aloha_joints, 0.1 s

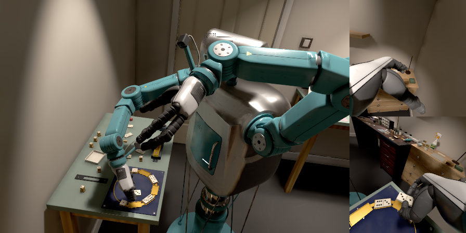R joints 75 20 -89 81 100 -56 -18, 428 16 72, -35 -2 -94, 22 97 -10, 10, tips 17 28 107, 18 63 108, 6 44 68. L joints 9 146 31 116 91 -64 147, 492 276 583, 77 -25 -59, -33 -94 -3, 96, tips 15 12 123, 21 -106 124, 4 -106 125. Torso joints 319. Base. Camera 635 672 863, -40 -75 -52, -91 41 9
[0.161, 2.554, 0.539, 2.025, 1.587, -1.123, 2.557, 1.00, 0.015, 0.012, 0.123, 0.021, -0.106, 0.124, 0.004, -0.106, 0.125, 1.318, 0.344, -1.549, 1.406, 1.740, -0.983, -0.315, 0.11, 0.017, 0.028, 0.107, 0.018, 0.063, 0.108, 0.006, 0.044, 0.068, 0.319, 0.000, 0.000, 0.000]

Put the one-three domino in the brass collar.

[0.162, 2.555, 0.540, 2.025, 1.588, -1.123, 2.557, 1.00, 0.015, 0.012, 0.123, 0.021, -0.106, 0.124, 0.004, -0.106, 0.125, 1.287, 0.336, -1.552, 1.376, 1.729, -0.966, -0.341, 0.07, 0.018, 0.030, 0.106, 0.019, 0.059, 0.107, 0.006, 0.044, 0.067, 0.319, 0.000, 0.000, 0.000]
